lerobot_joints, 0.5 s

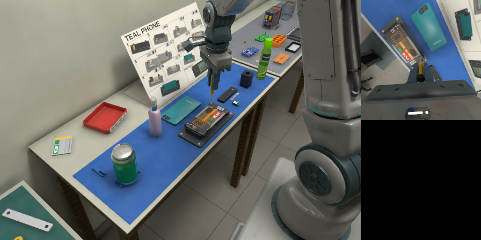R joints 28 21 -6 113 3 46 -91, 438 -241 854, 0 1 -100, 83 -56 -1, 14. Torso joints 403. Base. Camera 120 431 1359, 41 -62 -67, -84 -55 0
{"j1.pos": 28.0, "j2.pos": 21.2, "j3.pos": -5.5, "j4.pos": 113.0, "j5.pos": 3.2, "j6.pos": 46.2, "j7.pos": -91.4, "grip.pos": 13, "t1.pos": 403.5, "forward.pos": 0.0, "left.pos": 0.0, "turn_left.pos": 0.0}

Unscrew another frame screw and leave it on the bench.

{"j1.pos": 15.3, "j2.pos": 22.6, "j3.pos": -21.3, "j4.pos": 112.8, "j5.pos": 11.5, "j6.pos": 47.1, "j7.pos": -29.2, "grip.pos": 0, "t1.pos": 403.7, "forward.pos": 0.1, "left.pos": 0.0, "turn_left.pos": 0.0}
